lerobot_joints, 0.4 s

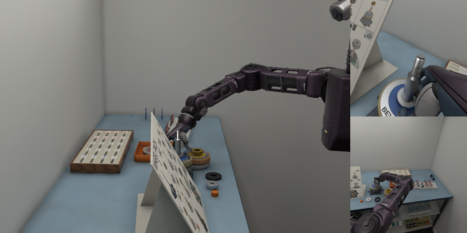R joints 90 35 -107 83 105 -29 24, 576 -26 985, -20 42 -89, 91 42 -1, 30, tips 13 10 91, 13 69 92, 5 36 61, -8 34 54, -18 33 47. Torso joints 709. Base. Camera 385 1322 1492, 14 -95 -26, -99 -15 2
{"j1.pos": 90.4, "j2.pos": 34.9, "j3.pos": -107.3, "j4.pos": 83.3, "j5.pos": 105.0, "j6.pos": -29.4, "j7.pos": 23.8, "grip.pos": 37, "thumb_x.pos": 13.3, "thumb_y.pos": 10.1, "thumb_z.pos": 90.7, "index_x.pos": 12.7, "index_y.pos": 68.9, "index_z.pos": 91.5, "middle_x.pos": 5.3, "middle_y.pos": 36.5, "middle_z.pos": 61.4, "ring_x.pos": -8.5, "ring_y.pos": 33.6, "ring_z.pos": 53.7, "little_x.pos": -18.4, "little_y.pos": 33.1, "little_z.pos": 47.5, "t1.pos": 708.7, "forward.pos": 0.0, "left.pos": 0.0, "turn_left.pos": 0.0}

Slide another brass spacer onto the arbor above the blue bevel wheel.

{"j1.pos": 96.3, "j2.pos": 36.2, "j3.pos": -104.6, "j4.pos": 85.5, "j5.pos": 106.4, "j6.pos": -35.7, "j7.pos": 26.3, "grip.pos": 38, "thumb_x.pos": 13.4, "thumb_y.pos": 10.1, "thumb_z.pos": 90.5, "index_x.pos": 12.5, "index_y.pos": 68.7, "index_z.pos": 91.4, "middle_x.pos": 5.4, "middle_y.pos": 36.6, "middle_z.pos": 61.5, "ring_x.pos": -8.4, "ring_y.pos": 33.5, "ring_z.pos": 54.6, "little_x.pos": -17.8, "little_y.pos": 33.0, "little_z.pos": 50.2, "t1.pos": 708.7, "forward.pos": 0.0, "left.pos": 0.1, "turn_left.pos": 0.0}
